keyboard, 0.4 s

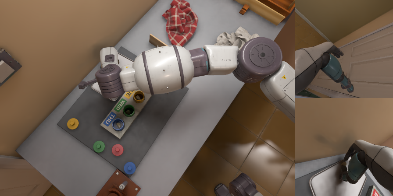R -121 852 413, -1 99 17, -7 -17 98, 13, tips 24 35 133, 26 82 135, 9 54 93. L -265 430 -286, -85 18 49, 38 -43 82, 119, tips 21 14 152, 30 -130 154, 6 -130 154. Base. Camera 870, 4 95 31, 100 -4 0

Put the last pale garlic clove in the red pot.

R> x8 thumb 0 2 0 index 0 -6 0
